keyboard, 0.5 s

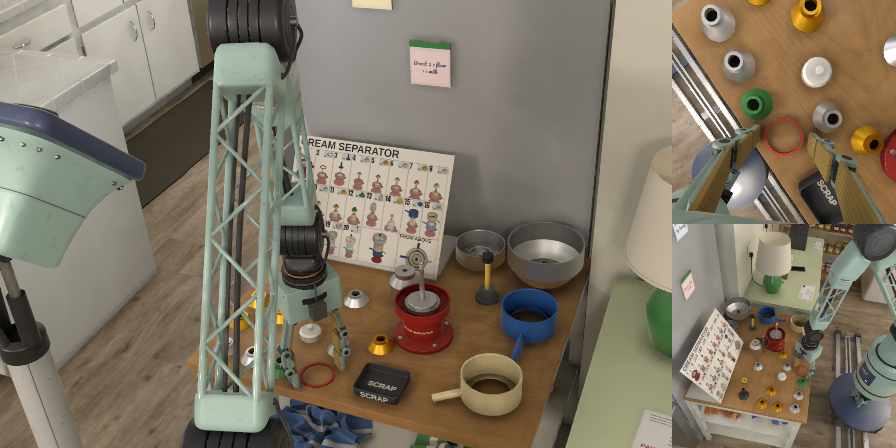R -143 1227 1360, 0 100 0, 90 0 43, 92. Base. Camera 1992, -4 54 84, 100 8 0

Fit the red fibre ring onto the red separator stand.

> f1 x22
